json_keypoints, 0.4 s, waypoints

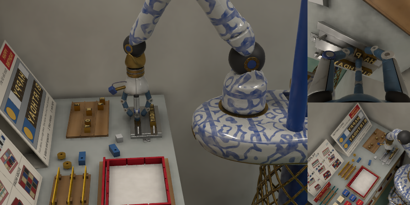R 403 -103 34, 0 1 -100, -4 -100 -1, 32, tips 0 -23 146, 22 13 146, -21 11 146. Base. Camera 454 1406 851, -6 -89 -46, -100 8 -2
{"arm": {"points": [402.8, -103.6, 154.3, 403.7, -77.1, 34.4, 401.6, -128.7, 34.1], "thumb": [0.0, -22.8, 146.1], "index": [21.6, 12.8, 146.4], "middle": [-20.5, 11.5, 146.5]}, "base": [0.0, 0.0, 0.000]}

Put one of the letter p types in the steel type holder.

{"arm": {"points": [402.2, -123.4, 155.5, 402.7, -97.3, 35.7, 401.5, -148.0, 35.4], "thumb": [0.0, -22.4, 146.1], "index": [21.3, 12.6, 146.4], "middle": [-20.8, 11.5, 146.5]}}
